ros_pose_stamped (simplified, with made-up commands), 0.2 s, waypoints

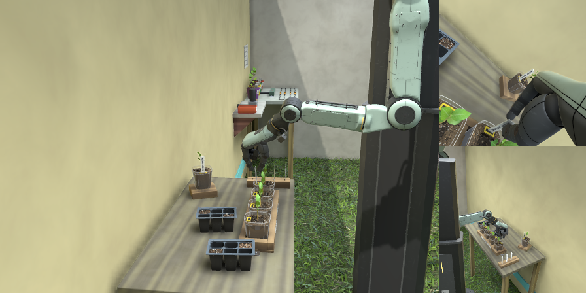R 160 -444 144, -21 -11 -97, 22 -97 6, 3, tips 19 38 149, 22 68 151, 8 53 87, -14 49 78. Base. Camera 1457 215 633, -82 -51 -27, -52 85 -3
pose: {position: {x: 0.1603, y: -0.4442, z: 0.1441}, orientation: {x: 0.987, y: 0.106, z: -0.110, w: 0.045}}
gripper: {position: 0.0029}
thumb: {thumb_x: 0.0190, thumb_y: 0.0383, thumb_z: 0.1486}
index: {index_x: 0.0215, index_y: 0.0680, index_z: 0.1513}
middle: {middle_x: 0.0079, middle_y: 0.0525, middle_z: 0.0867}
ring: {ring_x: -0.0137, ring_y: 0.0485, ring_z: 0.0776}
base: {forward: 0.0000, left: 0.0000, turn_left: 0.000}

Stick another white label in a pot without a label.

pose: {position: {x: 0.1603, y: -0.4444, z: 0.1442}, orientation: {x: 0.987, y: 0.106, z: -0.110, w: 0.045}}
gripper: {position: 0.0023}
thumb: {thumb_x: 0.0195, thumb_y: 0.0403, thumb_z: 0.1486}
index: {index_x: 0.0215, index_y: 0.0702, index_z: 0.1503}
middle: {middle_x: 0.0079, middle_y: 0.0525, middle_z: 0.0891}
ring: {ring_x: -0.0137, ring_y: 0.0485, ring_z: 0.0798}
